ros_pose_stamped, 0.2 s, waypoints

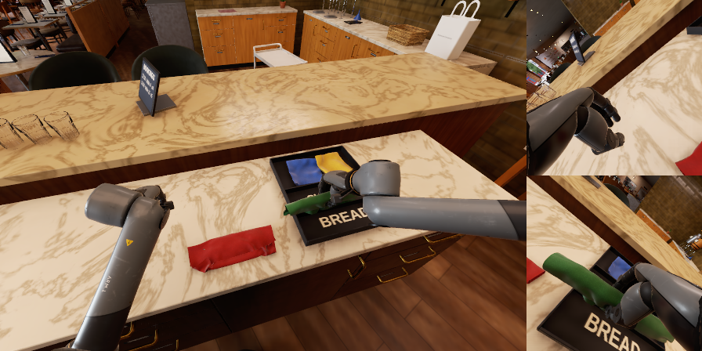R 545 -149 134, 0 0 -100, 93 37 0, 11, tips 17 32 123, 25 60 125, 6 59 125, -14 68 121. L 450 340 130, 3 2 -100, -93 -36 -3, 21, tips 17 -28 123, 25 -65 125, 6 -65 125, -14 -65 121. Base. Head 6 46. Camera 131 8 647, 69 7 -72, 10 -100 0
right_pose: {position: {x: 0.5446, y: -0.1493, z: 0.1340}, orientation: {x: -0.562, y: -0.827, z: 0.000, w: 0.001}}
right_gripper: {position: 0.0110}
right_thumb: {thumb_x: 0.0169, thumb_y: 0.0324, thumb_z: 0.1225}
right_index: {index_x: 0.0247, index_y: 0.0604, index_z: 0.1245}
right_middle: {middle_x: 0.0056, middle_y: 0.0595, middle_z: 0.1246}
right_ring: {ring_x: -0.0145, ring_y: 0.0680, ring_z: 0.1207}
left_pose: {position: {x: 0.4502, y: 0.3399, z: 0.1297}, orientation: {x: -0.825, y: 0.565, z: -0.007, w: 0.016}}
left_gripper: {position: 0.0206}
left_thumb: {thumb_x: 0.0167, thumb_y: -0.0280, thumb_z: 0.1234}
left_index: {index_x: 0.0251, index_y: -0.0650, index_z: 0.1247}
left_middle: {middle_x: 0.0056, middle_y: -0.0652, middle_z: 0.1247}
left_ring: {ring_x: -0.0142, ring_y: -0.0653, ring_z: 0.1209}
base: {forward: 0.0000, left: 0.0000, turn_left: 0.000}
head: {pan: 0.098, tilt: 0.799}

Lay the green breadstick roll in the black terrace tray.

right_pose: {position: {x: 0.5445, y: -0.1494, z: 0.1340}, orientation: {x: -0.562, y: -0.827, z: 0.000, w: 0.001}}
right_gripper: {position: 0.0000}
right_thumb: {thumb_x: 0.0180, thumb_y: 0.0381, thumb_z: 0.1209}
right_index: {index_x: 0.0248, index_y: 0.0568, index_z: 0.1233}
right_middle: {middle_x: 0.0056, middle_y: 0.0571, middle_z: 0.1233}
right_ring: {ring_x: -0.0146, ring_y: 0.0684, ring_z: 0.1207}
left_pose: {position: {x: 0.4501, y: 0.3395, z: 0.1298}, orientation: {x: -0.825, y: 0.565, z: -0.007, w: 0.016}}
left_gripper: {position: 0.0207}
left_thumb: {thumb_x: 0.0168, thumb_y: -0.0275, thumb_z: 0.1232}
left_index: {index_x: 0.0248, index_y: -0.0654, index_z: 0.1243}
left_ring: {ring_x: -0.0146, ring_y: -0.0657, ring_z: 0.1205}
base: {forward: 0.0000, left: 0.0000, turn_left: -0.017}
